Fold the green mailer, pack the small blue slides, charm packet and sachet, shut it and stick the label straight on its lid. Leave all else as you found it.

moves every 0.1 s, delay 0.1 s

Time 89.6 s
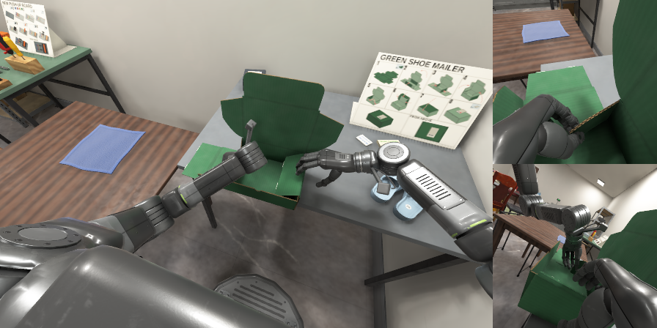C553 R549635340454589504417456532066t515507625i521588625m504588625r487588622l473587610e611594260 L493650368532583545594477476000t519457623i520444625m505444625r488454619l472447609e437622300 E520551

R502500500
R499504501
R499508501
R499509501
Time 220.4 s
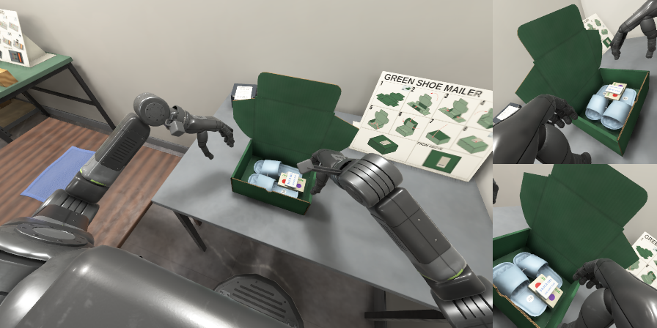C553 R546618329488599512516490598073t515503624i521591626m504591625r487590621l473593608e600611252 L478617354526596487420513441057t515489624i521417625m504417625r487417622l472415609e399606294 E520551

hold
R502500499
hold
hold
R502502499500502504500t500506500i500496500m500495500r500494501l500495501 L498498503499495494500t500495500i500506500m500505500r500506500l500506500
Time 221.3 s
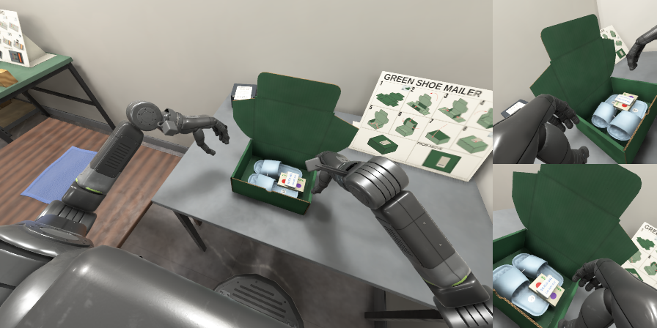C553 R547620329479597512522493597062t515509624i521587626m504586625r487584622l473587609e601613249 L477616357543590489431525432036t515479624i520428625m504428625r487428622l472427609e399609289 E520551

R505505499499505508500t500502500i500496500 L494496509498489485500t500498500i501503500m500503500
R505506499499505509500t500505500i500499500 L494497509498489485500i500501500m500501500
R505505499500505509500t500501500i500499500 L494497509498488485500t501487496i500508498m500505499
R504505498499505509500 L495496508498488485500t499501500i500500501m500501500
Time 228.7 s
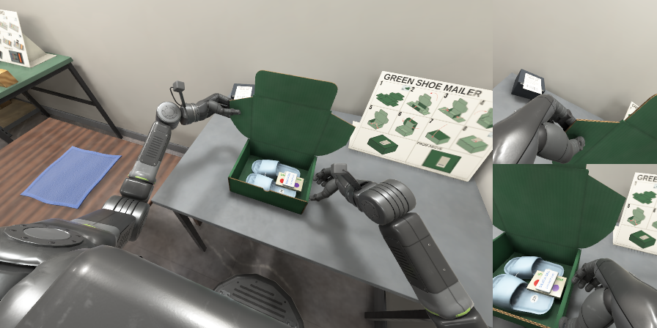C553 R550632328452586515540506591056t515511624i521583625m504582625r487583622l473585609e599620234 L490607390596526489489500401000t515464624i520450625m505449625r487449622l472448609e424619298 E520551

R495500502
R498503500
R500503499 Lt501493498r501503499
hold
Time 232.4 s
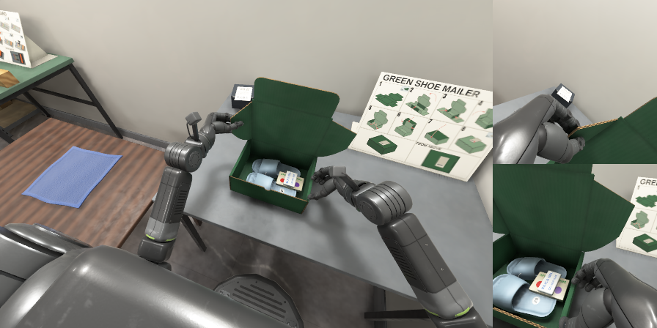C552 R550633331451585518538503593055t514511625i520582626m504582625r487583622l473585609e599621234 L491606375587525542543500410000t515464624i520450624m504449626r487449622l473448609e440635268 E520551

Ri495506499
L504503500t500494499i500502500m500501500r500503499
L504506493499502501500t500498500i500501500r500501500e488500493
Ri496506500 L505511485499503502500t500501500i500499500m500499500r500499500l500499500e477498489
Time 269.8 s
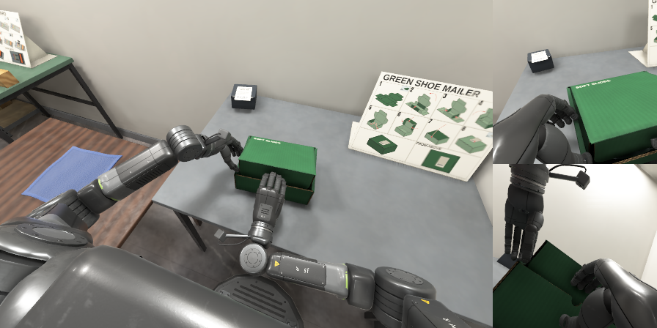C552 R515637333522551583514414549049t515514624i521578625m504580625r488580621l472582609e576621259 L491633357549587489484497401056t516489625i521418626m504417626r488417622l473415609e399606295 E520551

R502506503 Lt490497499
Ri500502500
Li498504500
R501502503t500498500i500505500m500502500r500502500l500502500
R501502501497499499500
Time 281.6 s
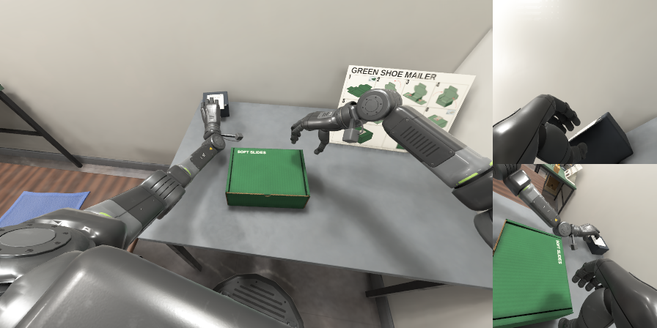C553 R545616357493600505418491556060t515509624i521585625m504584625r488585621l473587609e605576275 L463640434489547587505588453029t515475624i521430625m504432625r488431622l472429609e444613311 E520551

hold
Lt500501500
hold
L500499499t500499500i500502500m500502500r500503500l500503500
Lt500496500i500505500m500505500r500505500l500505500
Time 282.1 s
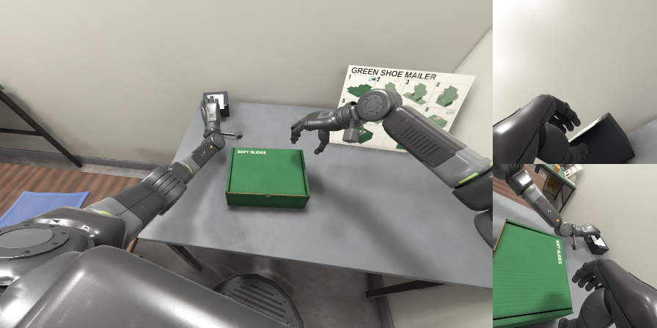C553 R545616357493600505418491556060t515509624i521585625m504584625r488585621l473587609e605576275 L463639435489547587505588453028t515475624i521432625m504432625r488431622l472429609e445611313 E520551

Lm500505500r500505500l500505500
Lt500496500i500505500m500505500r500505500l500505500
Lt500496500i500505500m500505500r500505500l500505500
Li500505500m500505500r500505500l500505500
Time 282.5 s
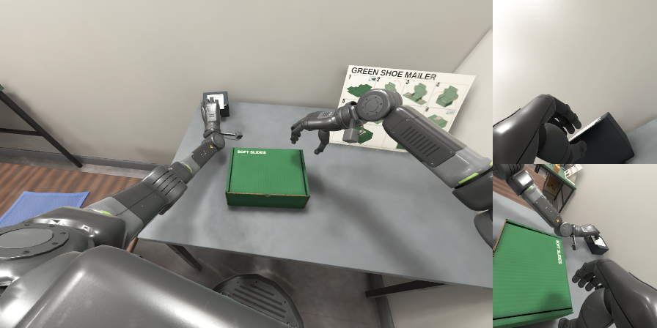C553 R545616357493600505418491556060t515509624i521585625m504584625r488585621l473587609e605576275 L463640436489547587505588453018t515471624i521437625m504438625r488438622l472435609e445611313 E520551

Lt500497500i500505500m500505500r500505500l500505500
Lt500496500i500505500m500505500r500505500l500505500
Li500505500m500505500r500505500l500505500
Lt500496500i500506500m500505500r500506500l500505500
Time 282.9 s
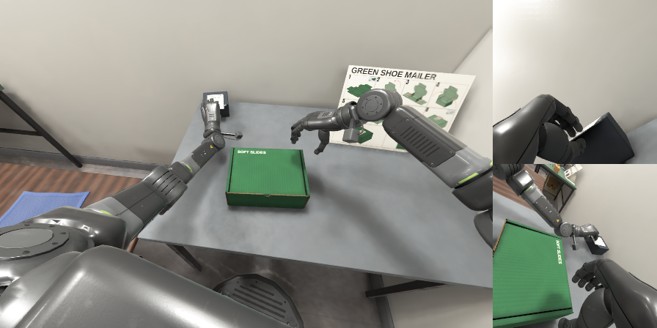C553 R545616357493600505418491556060t515509624i521585625m504584625r488585621l473587609e605576275 L463640436489547587505588453008t515467624i521444626m504444626r488444622l472442609e445611313 E520551

Lt500496500i500505500m500501500l501505500
Lt500496500i500501499
Lt499496500
Lt500495500
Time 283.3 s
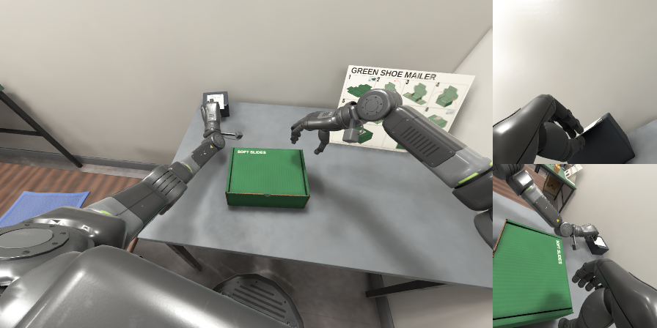C553 R545616357493600505418491556060t515509624i521585625m504584625r488585621l473587609e605576275 L463639436489547587505588453002t515463624i521447626m504446626r488448622l473447609e445611313 E520551

Lt500494500
Lt500495498i500503499m500503499r500502499l499503500
Lt501489496i499507498m500505498r500503498
L500498499t502483493i499510497m500507497r500504498l500502500
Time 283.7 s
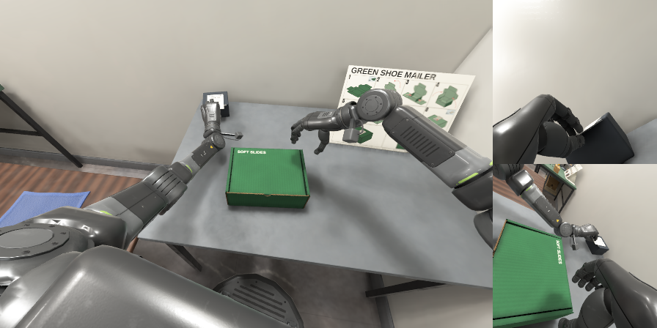C553 R545616357493600505418491556060t515509624i521585625m504584625r488585621l473587609e605576275 L463640436489547587505588453001t515461625i521445625m504445626r487448622l473448609e445611313 E520551

L500494498500501499500
L500489497i500509496r501503499l500501500
L500482494i500509496m501506497
L501474491r501503499
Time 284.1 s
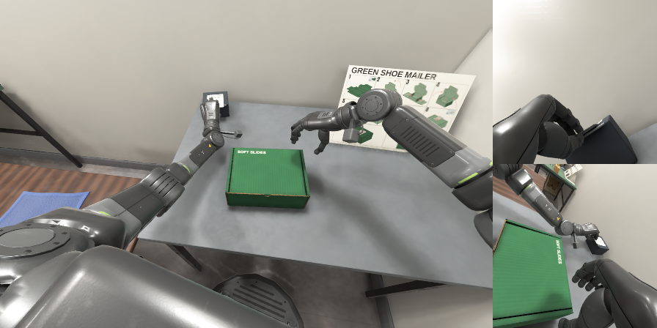C553 R545616357493600505418491556060t515509624i521585625m504584625r488585621l473587609e605576275 L463638435490547588506588453000t515459624i521447625m503447625r487449622l473450609e444611312 E520551

L501468490r500501499
L501463491i499510497
L501460492
L501459490
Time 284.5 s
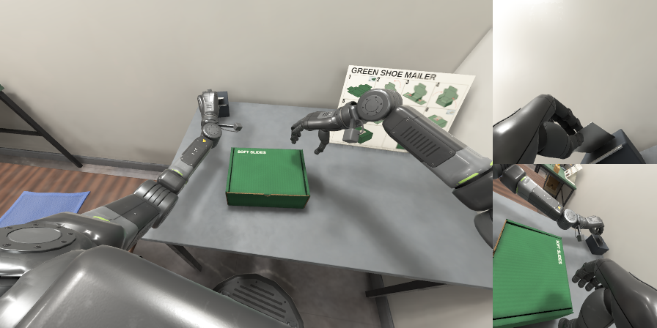C553 R545616357493600505418491556060t515509624i521585625m504584625r488585621l473587609e605576275 L463624432490548587506588453000t516458624i522448626m504448625r488451620l472451609e440616306 E520551

L501467477498501500500
L501478460494503500500
L501484449492504500500
L501486446491504500500e460506474
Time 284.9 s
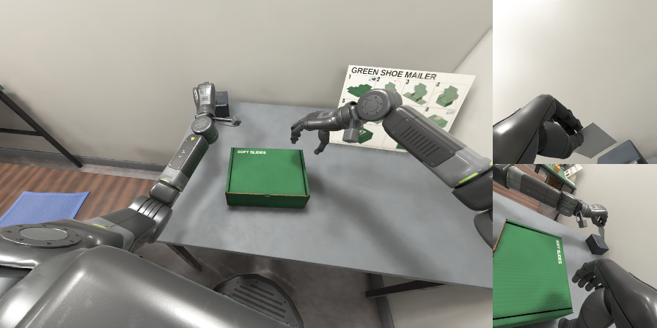C553 R545616357493600505418491556060t515509624i521585625m504584625r488585621l473587609e605576275 L464613420492552585505585448000t516458624i522448626m504448625r488451620l472451609e436622298 E520551

L502489445490505500500e458500478
L503491445490505500500e461497479
L503491446490505500500e466495481
L503490446490505501500e469494483
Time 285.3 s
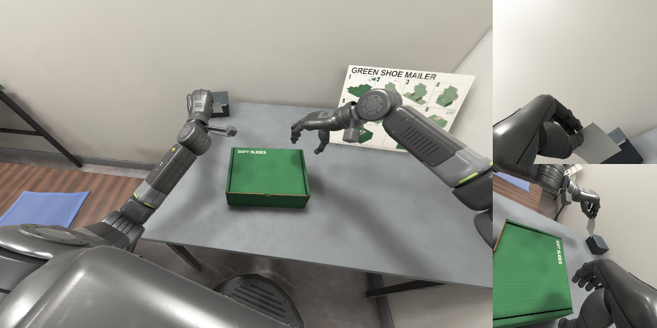C553 R545616357493600505418491556060t515509624i521585625m504584625r488585621l473587609e606576275 L465609401498562579502579438000t516458624i522448626m504448625r488451620l472451609e421623288 E520551

L502489446490504500500e473493484
L503489446490504500500
L513492450493504500500i498510495m500505498
L525495456497505500500
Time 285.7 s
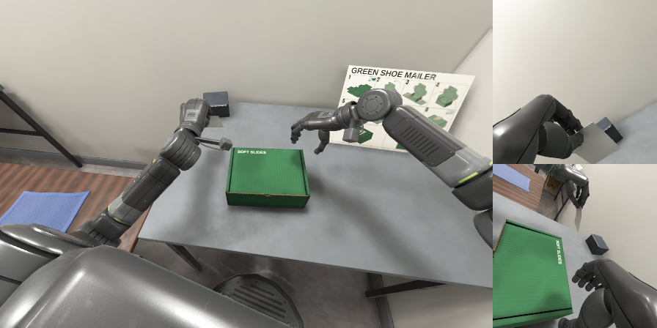C553 R545616357493600505418491556060t515509624i521585625m504584625r488585621l473587609e606576275 L467605376503573569497569427000t516458624i522448626m504448625r488451620l472451609e409621281 E520551

L535497459499505500500
L538497461500504500500e521514493
L540498461501504500500e525514493
L540498461501505500500
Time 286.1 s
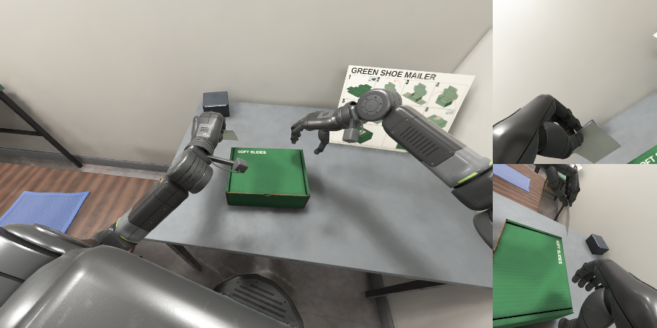C553 R545616357493600505418491556060t515509624i521585625m504584625r488585621l473587609e605576276 L481604359508573567492568427000t515458624i521448625m504447625r488451620l472451609e414625276 E520551

L540498461501505500500
L539498463502504500500
L536503471506502499500e525512482
L531509482512499499500e517508478
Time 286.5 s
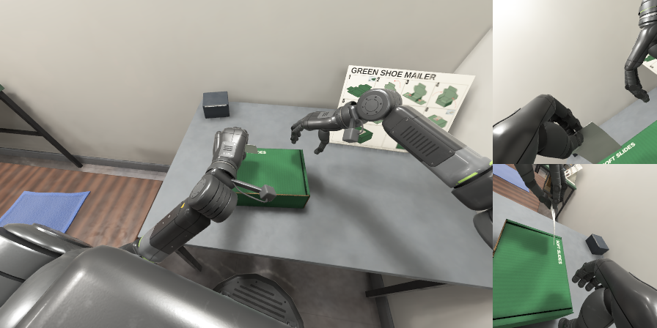C553 R545616357493600505418491556060t515509624i521585625m504584625r488585621l473587609e605576276 L496603346512572568488569429000t515458624i521448625m504447625r488451620l472451609e427631271 E520551

L527514490516496498500e512506477
L525516494518494498500e513505480
L524516495519494498500e514504488
L525516496520494498500
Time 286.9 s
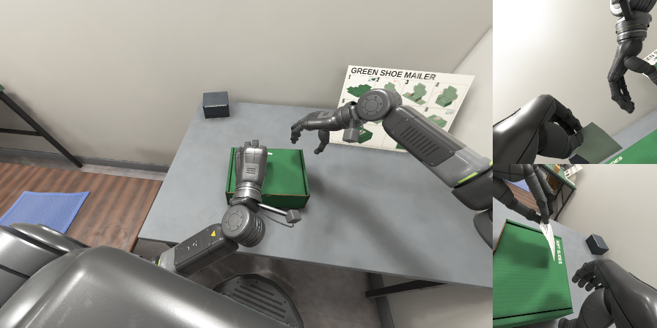C553 R545616358493600505418491556060t515509624i521585625m504584625r488585621l473587609e605576276 L509609341508554584494584447000t515458624i521448625m504447625r488451620l472451609e433634263 E520551

L525516496520494498500
L524516497519495498500
L517518497514496499500
L509520497509498499500
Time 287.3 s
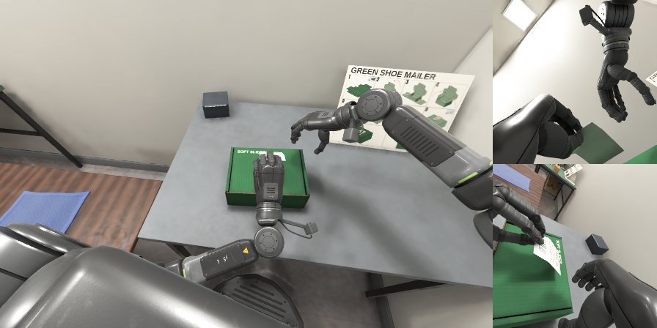C553 R545616358493600505418491556060t515509624i521585625m504584625r488585621l473587609e605576276 L519615340502529596499596471000t515458624i521448625m504447625r488451620l472451609e441635263 E520551

L503513498
hold
L499499499
L499499499
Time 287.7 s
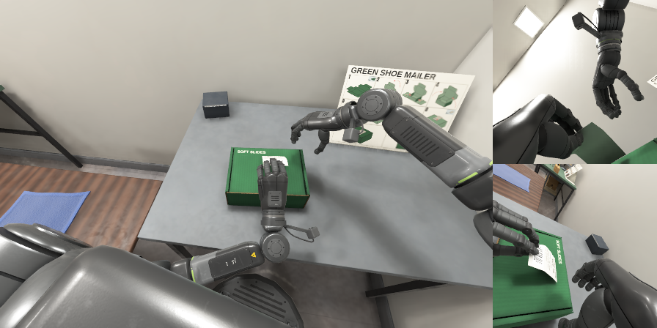C553 R545616357493600505418491556060t515509624i521585625m504584625r488585621l473587609e605576276 L520619340501524597500597476000t515458624i521448625m504447625r488451620l472451609e443635264 E520551

hold
hold
L499499500
L498500500
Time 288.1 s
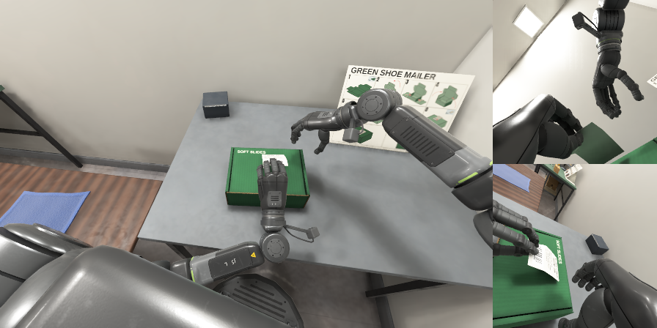C553 R545616358493600505418491556060t515509624i521585625m504584625r488585621l473587609e605576276 L520619340501524597500597476000t515458624i521448625m504447625r488451620l472451609e443635264 E520551

hold
hold
L500499500t501487495i499511495m501506497
hold
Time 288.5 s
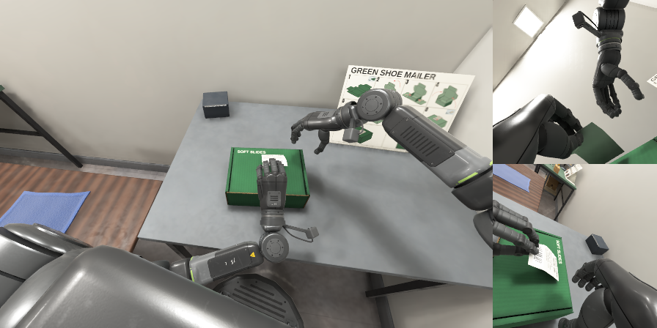C553 R545616357493600505418491556060t515509624i521585625m504584625r488585621l473587609e605576276 L520620340501524597500597476000t515458624i521448625m504447625r488451620l472451609e443635264 E520551

R495499500500497499500t500506500i500494500m500495500r500495500l500496500 L500501499500499500500
R485500500499490496500t500511500i500489500m500489500r500489500l500490500 L500505497
R476501500498485494500t500512500i500487500m500488500r500488500l500489500 L500508495500499500500
R472501500497483494500t500511500i500489500m500489500r500489500l500490500 L499509494500498500500
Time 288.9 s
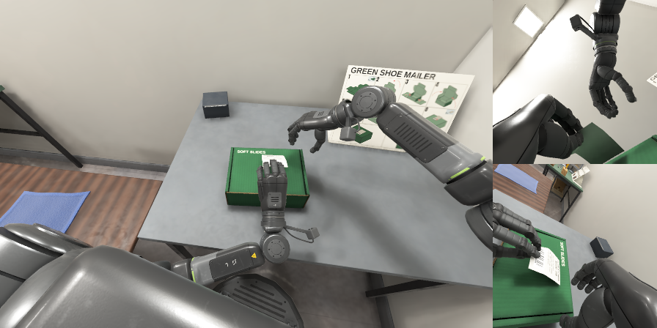C553 R541616358496600503413495549045t515517624i521577625m504577625r488577621l473580610e603575278 L520621339500524597500597476000t515458624i522448625m505447625r488451620l472451609e443635264 E520551

R472503500497483494500t501508499i500496500m500498500r500495500 L499510494
R473510499497483493500t500498500m500499500r500499500l500500499 L500511495
R476516499498484494500t500501500i500499500m500498500r500499500l500498500 L499510496
R479518499498486495500t501511498i500493499m500495499l500498500 L499509496
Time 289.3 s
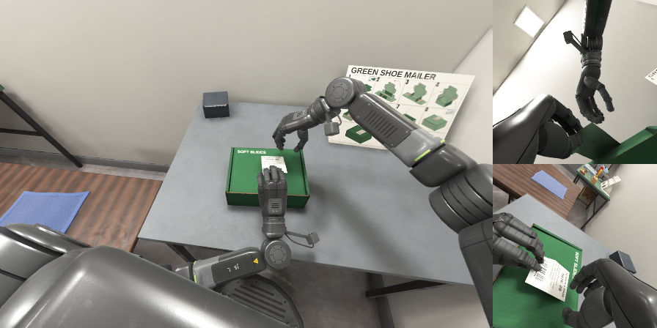C553 R530620357505600499404505526033t515523624i521571625m504571625r488570621l473574609e591574286 L520626337499524597500597476000t515458624i522448625m505447625r488451620l472451609e444636262 E520551

R486517499499491497500t500500501i500499500m500498500l500498500 L500506497
R493516498500495498500t500505499i500498499m500498499l500499500 L500503498
R498516498t499495501i500502501m500501500
R500515498
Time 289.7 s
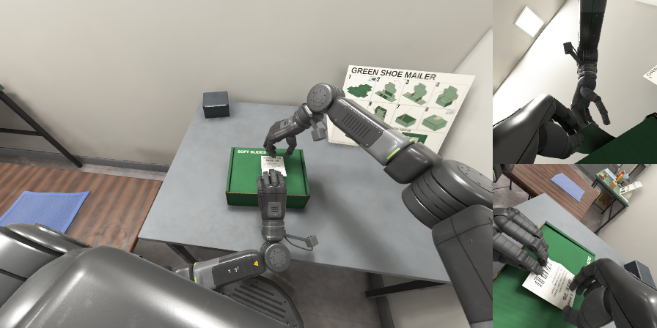C553 R526627357509600498401509515024t516528624i521567624m504568625r488569621l473571609e582575290 L520628336499524597500597476000t515458624i522448625m505447625r488451620l472451609e444636262 E520551

R500514499
R500514499t500499500
R500512499
hold
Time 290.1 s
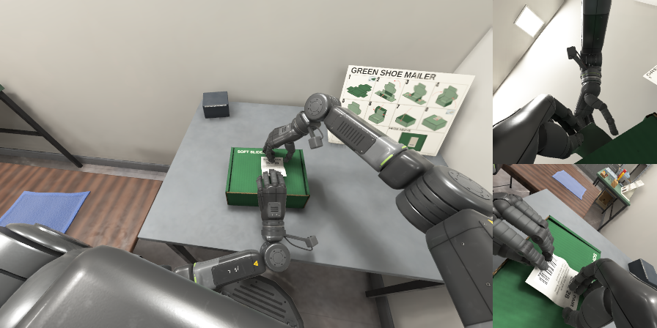C553 R525633357508600499401509515027t515525624i521567625m504568625r488569621l473571609e581579289 L520628336499524597500597476000t516458624i522448625m505447625r488451620l472451609e444636262 E520551

hold
Ri500503500m500501501
hold
Ri500504501 Lt501493498i499506498m500503499
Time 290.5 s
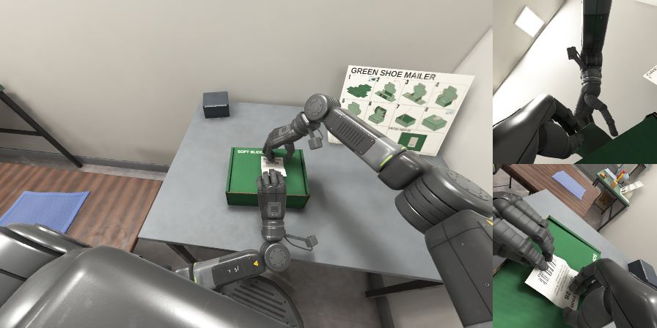C553 R525633357508600499401508515026t515525624i521566625m504568624r488569621l473571609e581579289 L520628337499524597500597476000t516458624i522448625m505447625r488451620l472451609e444636262 E520551

Lt500499500i500501500m500501500
Rm499502502 Lt500501500i500499500m500499500r500499500l500499500
R502505499i501505501 Lt500501500i500498500m500498500r500498500l500498500
Lt500502499i500498499m500497499r500497500l500497500
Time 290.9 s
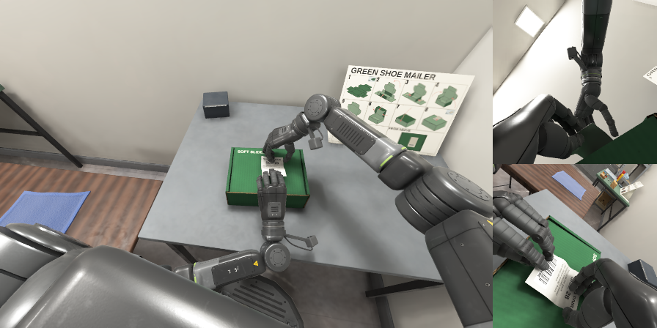C553 R525633357508600499401508515027t515525624i521567625m504568625r488569621l473571609e581579289 L520628337499524597500597476000t515460624i522447625m505446626r488450620l472450609e444636262 E520551

Ri501505501m500502502 Lt500503500i500497500m500497500r500497500l500496500
Rm500503502 Lt500509500i500492500m500491500r500491500l500489500
Ri500505502 Lt500511500i500492500r500490501l500487500
Lt500511500i500493500r500490501l500491500
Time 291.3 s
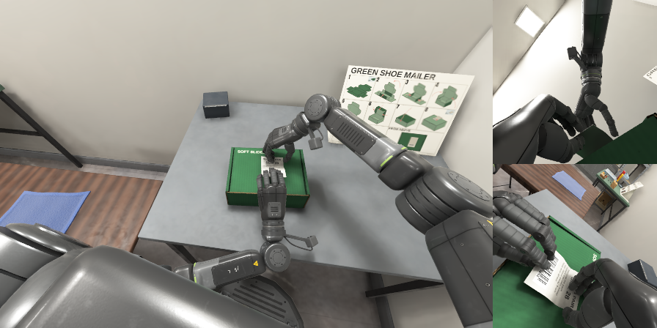C553 R525633357508600500401508515027t515525624i521568625m504568625r488569621l473571609e581579289 L520628336499524597500597476010t515465624i522442625m504440626r488444620l472442609e444636262 E520551

Ri500506501m500503502 Lt500508500l500494500
Ri500506501m500503502
Lt500503501
Lt500501501
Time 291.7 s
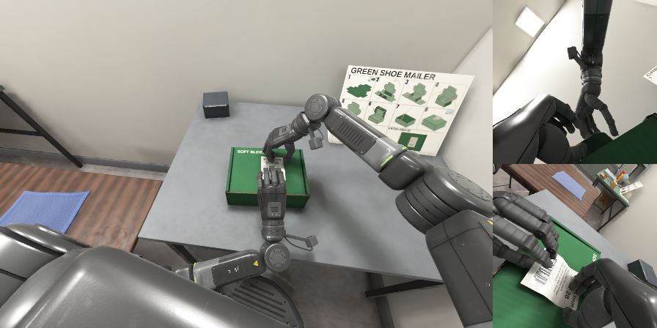C553 R525633357508600499401508515028t515525624i521568626m504568625r488569621l473571609e581579289 L520628337499524597500597476023t515474624i522437625m504436626r488436621l472434609e444636262 E520551

Lt499499501
Li499500500
Lt499497500
Rm500504502 Lt500497500
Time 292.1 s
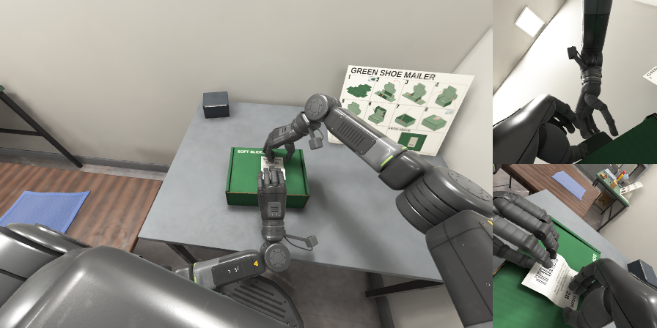C553 R525632357508600500401508515028t515525624i521569626m504568625r488569621l473571609e581579289 L520628337499524597500597476023t515474625i521436625m504436626r488436621l472434609e444636262 E520551

L501500501
L501500502t500498499
Rm500504501 Lt500498499
hold
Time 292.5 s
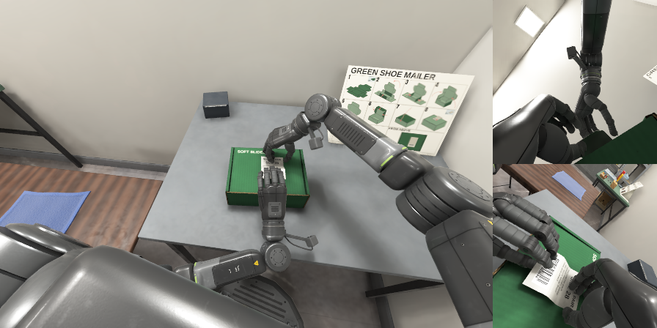C553 R525632357508600500401508515028t515525624i521569626m504568625r488569621l473571609e581579289 L520628337499524597500597476020t514471624i521436625m504436626r488436621l472434609e445636262 E520551

hold
Ri499505500 L500500498
L500500495
L500500494
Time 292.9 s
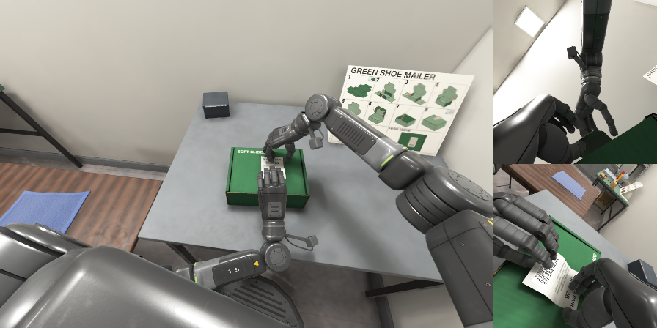C553 R525633357508600499401508515028t515525624i521569625m504569625r488569621l473571609e581579289 L520628336499524597500597476019t514470624i521436625m504436626r488436621l472434609e445636262 E520551

Ri500504501 L500500494
L500500493t501499500
Rm500504502 L500499492t501497500
Ri500504501 L500498490
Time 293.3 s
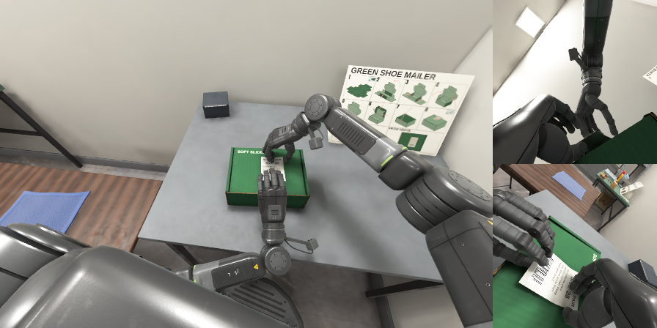C553 R525633357508600499401508514028t515525624i521569625m504568625r488569621l473571609e581579289 L520629334499524597501597476022t515473625i521436625m504436626r488436621l472434609e444636261 E520551

L500498489
Ri499503501 L500497488t500495499
L500497488t499495499
Rm499504502 L500497486
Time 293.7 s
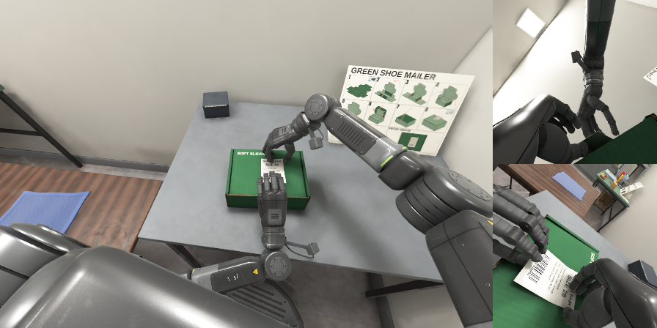C553 R525632357508600499401508514028t515525624i521569625m504569625r488569621l473571609e581579289 L520628331499524597501597476021t516472625i521436625m504436626r488436621l472434609e444636259 E520551

Ri500502501 L499497487t499499499
L499497487t500501500
L499496488
L500497492
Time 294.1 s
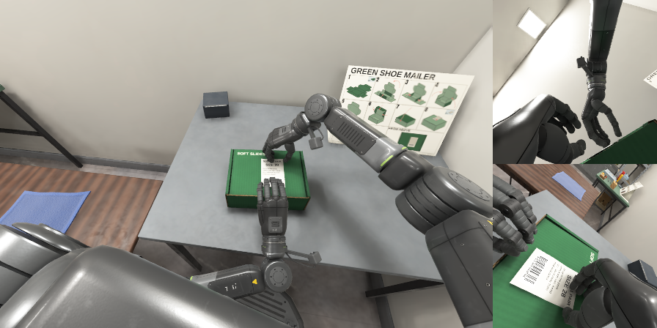C553 R525632357508600499401508515029t515525624i521569626m504569625r488569621l473571609e581579289 L519627326499524597501597476018t515469624i521436625m504436626r488436621l472434609e443636256 E520551

Ri500501501
Rm500503502
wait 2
Ri500501500
Le499500505
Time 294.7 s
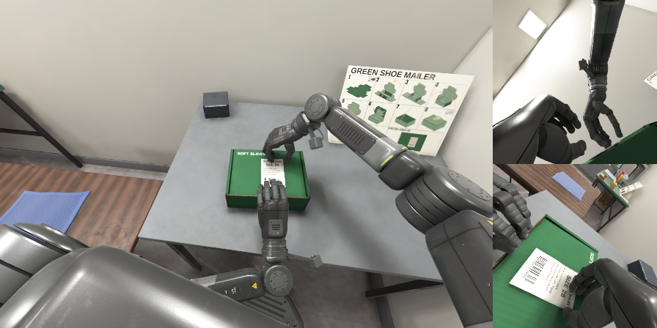C553 R525632357507600499401508515028t515525624i521569626m504569626r488569621l473571609e581579289 L519626324499524597501597476019t515470624i521436625m504436626r488436621l472434609e442636255 E520551

Le498499513
Rm500503501 Le497499520
R502507498i500501500e503499499 L500498494498500501500e497499513
R502506493m500504501 L499493479495500501500
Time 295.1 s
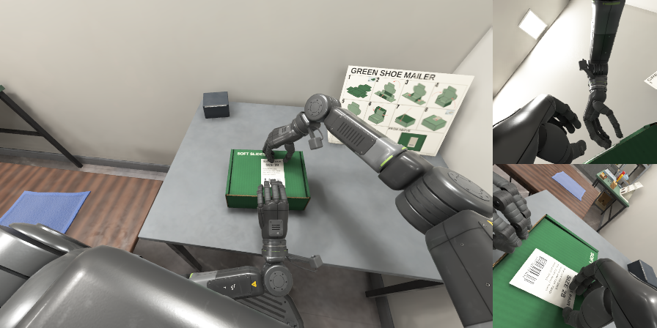C553 R525632357508600499401508515028t515525624i521569626m504568626r488569621l473571609e581579289 L520626324499524597500597476019t515470624i521436625m504436626r488436621l472434609e442636260 E520551

R502505489m500504501 L493488472493500500500
R502506487i501501500 L481488480493500500500
R501506486 L469489492493500500500
R501506484 L461490500494500500500e463492502
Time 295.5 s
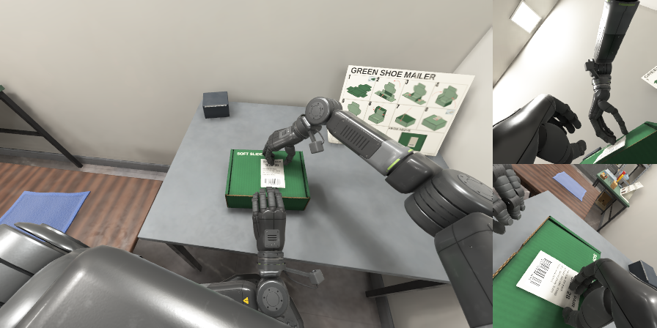C553 R525633354508600500401508515028t515525624i521569625m504570625r488569621l473571609e584579288 L514622315499533594500594467019t515470624i521436625m504436626r488436621l472434609e437635255 E520551

R500506482 L459490502494499500500e460490506
R500506481m500502501 L459490503494499500500
R500506480 L460490503494500500500
R501506479 L459490503494500500500
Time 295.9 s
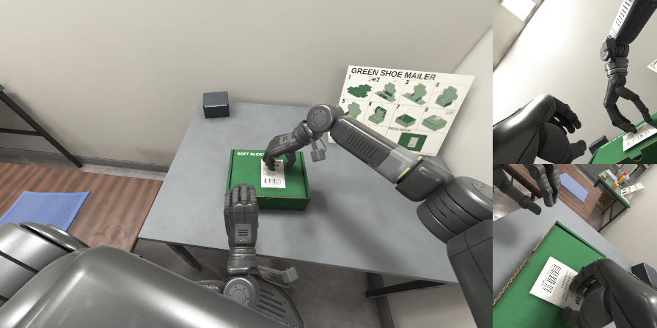C553 R525633347508600500401508515028t515525624i521567625m504570626r488569621l473571609e590580285 L498619315499542591500591458019t515470624i521436625m504436626r488436621l472434609e422631255 E520551

R501506480m500501501 L467492502495500500500
R501506481i500503500 L483496501
R501505481i500503500
R501505481
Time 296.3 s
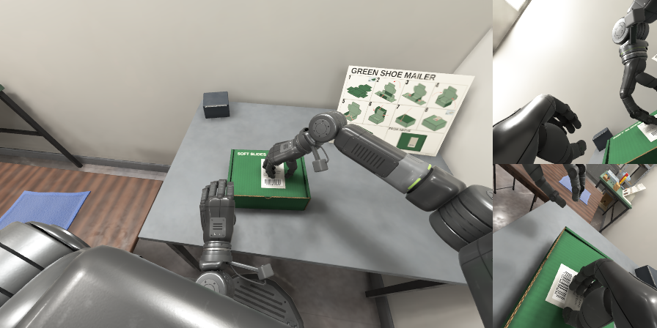C553 R525633340508600500401508515028t515525624i521569625m504568625r488569621l473571609e595582282 L487617316500547588500588453019t515470624i521436625m504436626r488436621l472434609e409625255 E520551

R501505483i500502501
R501505486i500501501 L501499500
R501505489m501502501
Ri501501501m501502501
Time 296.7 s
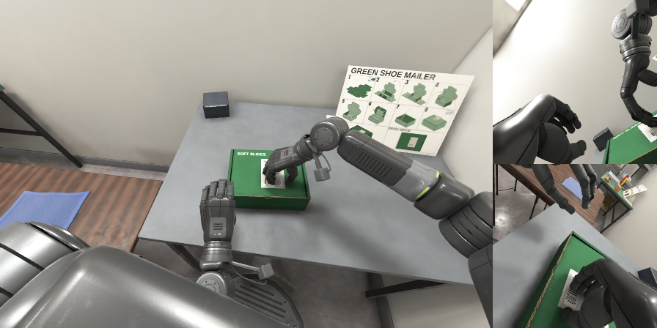C553 R525633335508600500401508515028t515525624i521569625m504569625r488569621l473571609e598583279 L487617316499547588500588453019t515470624i521436625m504436626r488436621l472434609e409626255 E520551

Ri501501501
hold
hold
R502494498
R502482498m500502501e503488503
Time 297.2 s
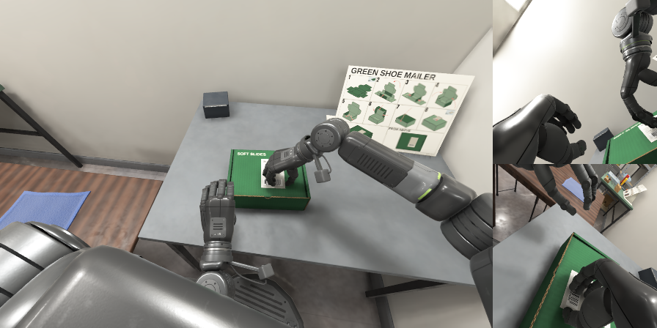C553 R525633334508600499401508515028t515525624i521569626m504569625r488569621l473571609e599583278 L487617316499547588500588453019t515470624i521436625m504436626r488436621l472434609e409626255 E520551

R505472500500501501500i500500499e508484501
R510469501500504502500i500499499m499499499
R522467502501508506500
R533465502503512509500m500498499
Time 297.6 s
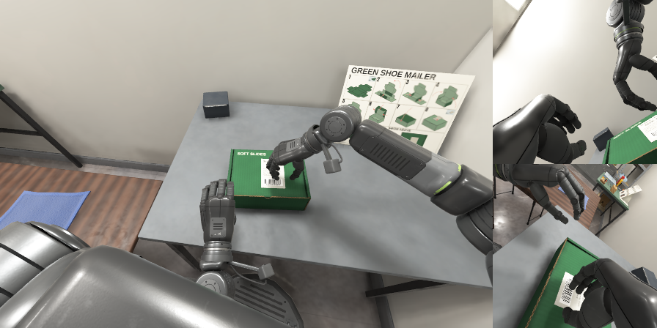C553 R527622334506600499402506518029t515525624i521569625m504570626r488569621l473571609e602578278 L487617316499547588500588453019t515470624i521436625m504436626r488436621l472434609e409626255 E520551

R540465503503515510500m500499500
R539467503502515510500
R524479502501509506500
hold
